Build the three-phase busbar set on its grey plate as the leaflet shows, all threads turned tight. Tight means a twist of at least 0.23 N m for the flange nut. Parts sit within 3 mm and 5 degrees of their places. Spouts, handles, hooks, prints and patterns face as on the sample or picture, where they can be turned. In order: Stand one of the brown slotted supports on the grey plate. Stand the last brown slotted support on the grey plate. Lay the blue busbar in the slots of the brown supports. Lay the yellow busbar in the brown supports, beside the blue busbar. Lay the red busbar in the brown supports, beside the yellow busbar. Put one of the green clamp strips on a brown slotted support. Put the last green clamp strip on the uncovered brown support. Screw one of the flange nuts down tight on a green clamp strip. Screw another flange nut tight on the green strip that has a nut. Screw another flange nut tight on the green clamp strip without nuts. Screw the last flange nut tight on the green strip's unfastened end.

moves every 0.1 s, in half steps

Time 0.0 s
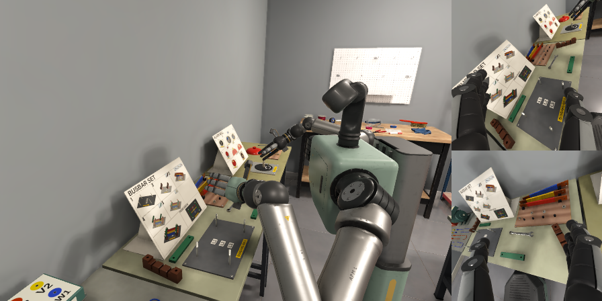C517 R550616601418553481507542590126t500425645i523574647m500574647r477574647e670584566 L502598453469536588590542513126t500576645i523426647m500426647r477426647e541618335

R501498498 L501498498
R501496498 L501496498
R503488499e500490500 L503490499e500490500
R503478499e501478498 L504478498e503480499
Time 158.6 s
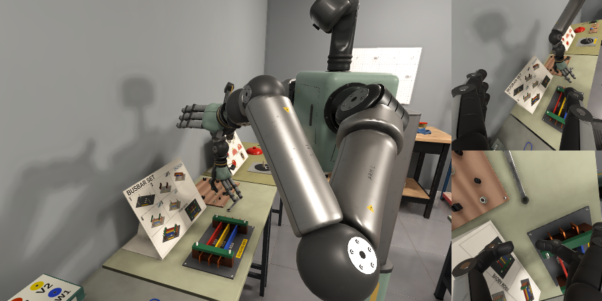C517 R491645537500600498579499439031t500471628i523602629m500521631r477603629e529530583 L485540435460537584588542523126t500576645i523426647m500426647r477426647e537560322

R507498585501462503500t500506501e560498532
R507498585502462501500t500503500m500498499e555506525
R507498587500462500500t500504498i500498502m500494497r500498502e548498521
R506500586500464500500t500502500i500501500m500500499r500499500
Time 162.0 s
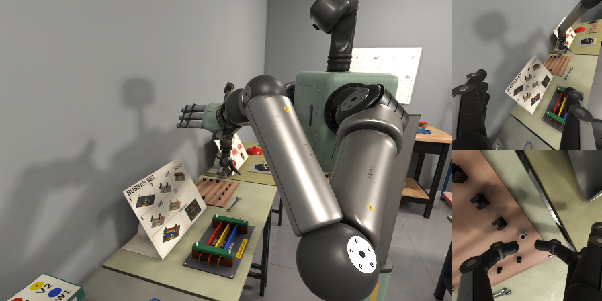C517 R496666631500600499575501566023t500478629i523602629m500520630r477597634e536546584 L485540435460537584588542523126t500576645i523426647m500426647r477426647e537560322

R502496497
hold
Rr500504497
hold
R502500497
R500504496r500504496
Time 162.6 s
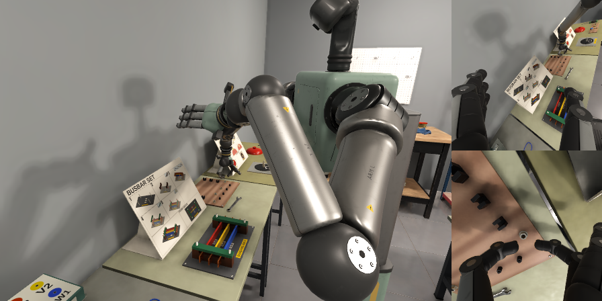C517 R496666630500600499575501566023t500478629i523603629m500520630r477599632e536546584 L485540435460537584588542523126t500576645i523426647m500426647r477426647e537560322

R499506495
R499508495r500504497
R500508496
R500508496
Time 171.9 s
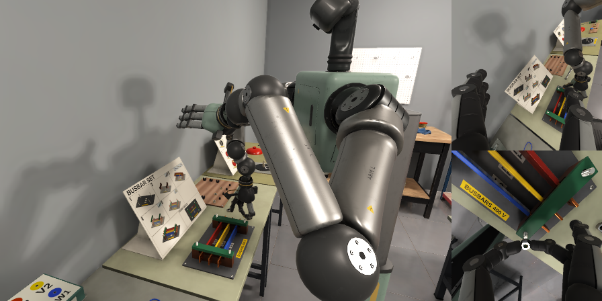C517 R518653500499600499455500589011t500483629i523578645m500512631r477577645e511546565 L485540435460537584588542523126t500576645i523426647m500426647r477426647e537560322

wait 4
R502500501
R500506500
R501510498502502501500
R501510498
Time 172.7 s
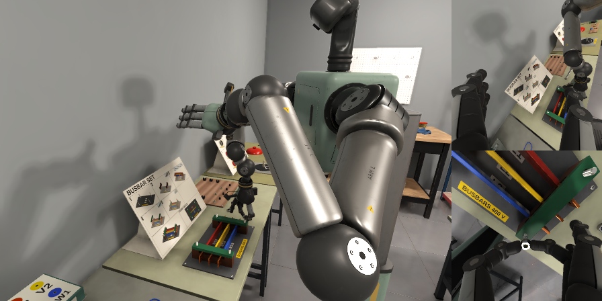C517 R518655499499600500455500589011t500483629i523578645m500512631r477577645e511547564 L485540435460537584588542523126t500576645i523426647m500426647r477426647e537560322

R501508498
R500508500
R502508501
R503506502
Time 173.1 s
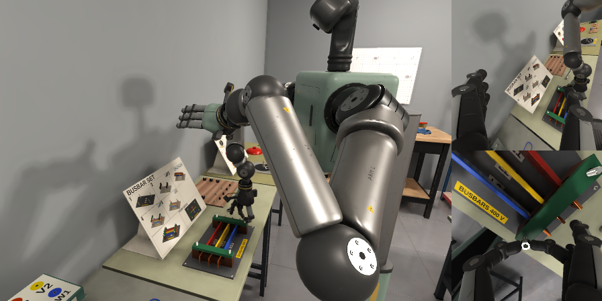C517 R518657499499600500455500589011t500483629i523578645m500512631r477577645e510548563 L485540435460537584588542523126t500576645i523426647m500426647r477426647e537560322

R504504500
R504504500
R503506499
R502506501
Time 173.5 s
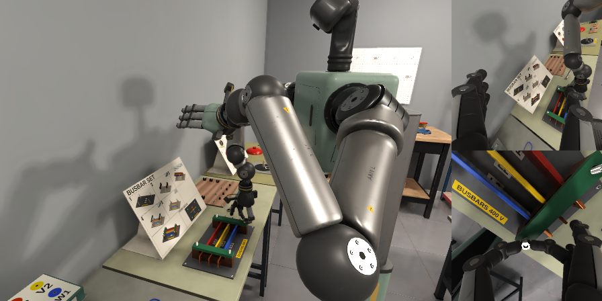C517 R518658499499600500455500590011t500483629i523578645m500512631r477577645e511549563 L485540435460537584588542523126t500576645i523426647m500426647r477426647e537560322

R502506501
R502504501
R500504500t500506498m500491495
R502498501
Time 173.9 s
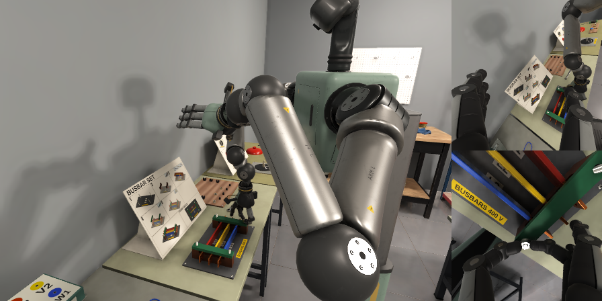C517 R518659499499600500455500589011t500483629i523578645m500512630r477577645e511549563 L485540435460537584588542523126t500576645i523426647m500426647r477426647e537560322

hold
hold
hold
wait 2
R501500498505514503500m500490494
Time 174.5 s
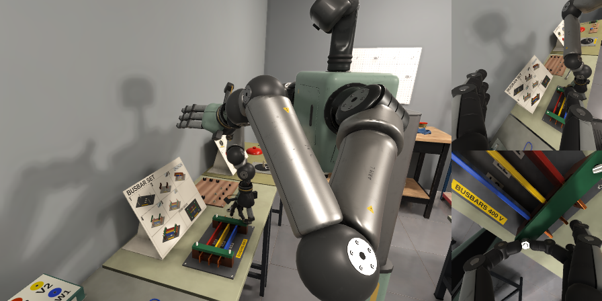C517 R518659499499600500457499590011t500483629i523578645m500512631r477577645e511549563 L485540435460537584588542523126t500576645i523426647m500426647r477426647e537560322

R502500497510534503500t500507496m500489494
R502500497509564501500
R502500497506590501500m500488493
R504500498504602500500
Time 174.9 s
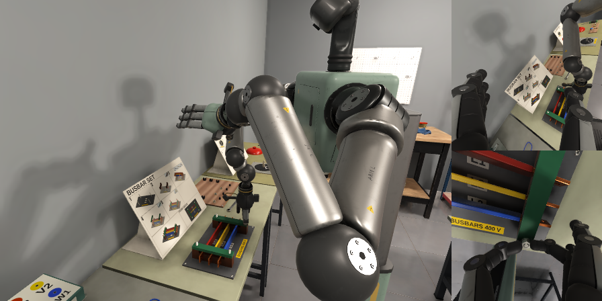C517 R518659499500600506507494600011t500484629i523578645m500512631r477577645e509552559 L485540435460537584588542523126t500576645i523426647m500426647r477426647e537560322

R503500499502606501500e506510501
R503500499502604501500
R503500499502606501500
R503500499502606501500
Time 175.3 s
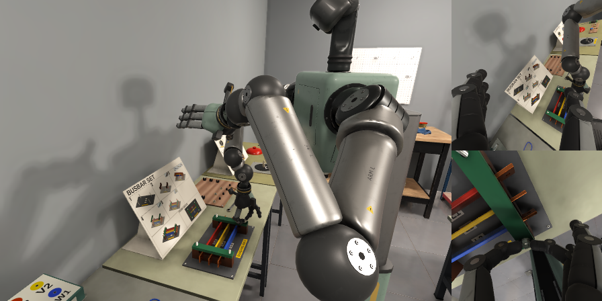C517 R518659499504600504576494565011t500484629i523578645m500512631r477577645e511555561 L485540434460537584588542523126t500576645i523426647m500426647r477426647e537560322

R503500499502604501500
R503500499502602501500e517506514
R503500499501604503500
R503502499501604503500
